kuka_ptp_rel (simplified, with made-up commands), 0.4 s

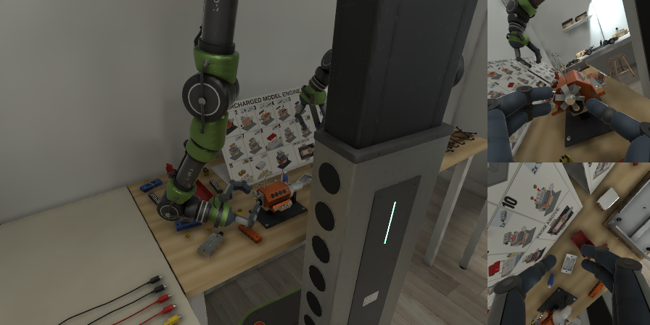R joints 3 -24 112 31 -66 119, 349 -191 952, -1 -5 -100, -64 -76 4, 34, tips 0 -26 146, 12 25 147, -12 25 147. L joints 50 3 27 9 -101 -111, 161 141 867, 7 -100 2, -85 -8 -51, 42, tips 0 30 129, 12 -28 131, -12 -29 131. Torso joints 844. Base. Camera -519 488 1421, 79 -36 -50, -43 -90 -3

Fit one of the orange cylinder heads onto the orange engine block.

R: GRIP(33.8)
L: PTP_REL {A1 4.58, A2 5.27, A3 -8.48, A4 -4.47, A5 2.96, A6 -2.53}
L: GRIP(42.1)
